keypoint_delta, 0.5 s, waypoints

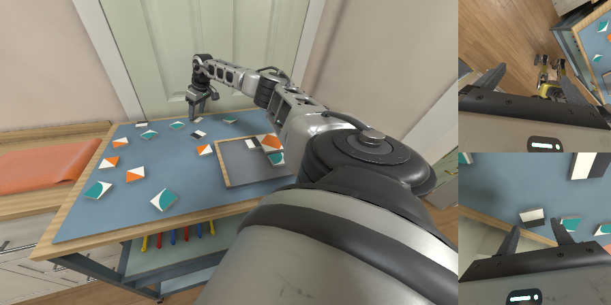R -147 314 633, -27 95 14, -46 0 -89, 63. L -422 -50 -147, 0 100 0, 59 0 81, 110. Base. Head -54 41. Camera 368, 0 65 76, 100 0 0

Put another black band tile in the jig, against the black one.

R499526503500501500499501501 L499500500 B500500500
